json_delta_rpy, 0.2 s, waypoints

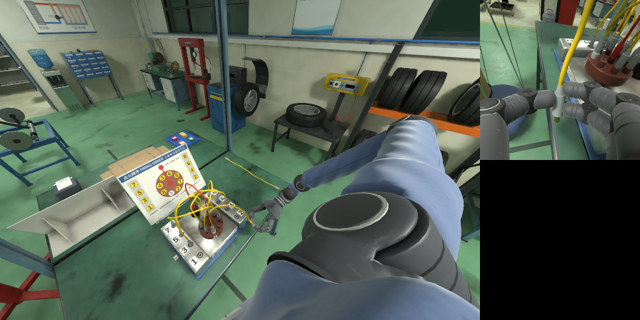R 403 -390 925, 13 89 -44, 99 -8 13, 7, tips 0 -16 158, 15 12 160, -15 14 160. Base. Head -40 39. Camera 118 -66 1732, 59 -49 -64, -64 -77 0

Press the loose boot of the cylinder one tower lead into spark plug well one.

{"arm": {"position": {"x": -27.7, "y": 47.7, "z": 10.7}, "rotation": {"roll": 5.0, "pitch": 0.1, "yaw": -7.5}, "grip": 0.00, "thumb": {"thumb_x": 0.0, "thumb_y": 17.4, "thumb_z": -10.6}, "index": {"index_x": 0.0, "index_y": -14.8, "index_z": -8.3}, "middle": {"middle_x": 0.0, "middle_y": -15.1, "middle_z": -8.3}}, "head": {"pan": 0.1, "tilt": 0.0}}
